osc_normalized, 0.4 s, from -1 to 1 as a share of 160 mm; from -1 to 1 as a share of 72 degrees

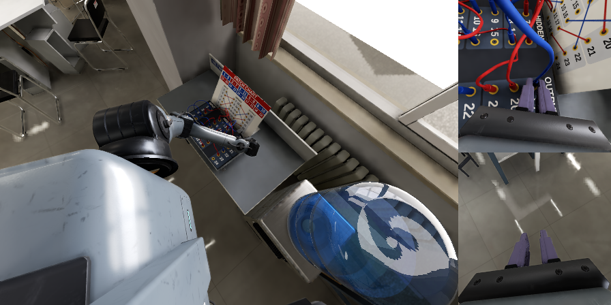R -276 36 819, -51 5 -86, -2 100 7, 24. L 353 449 868, -8 64 -76, 99 13 0, 11. Base. Head 74 69. Camera 176 55 1745, 10 35 -93, 96 -27 0

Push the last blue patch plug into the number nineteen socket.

[0.000, 0.000, 0.000, 0.000, 0.000, 0.000, 0.49, 0.026, 0.020, 0.086, 0.020, 0.002, 0.000, 0.50, 0.000, 0.000, 0.000, 0.000, 0.000]
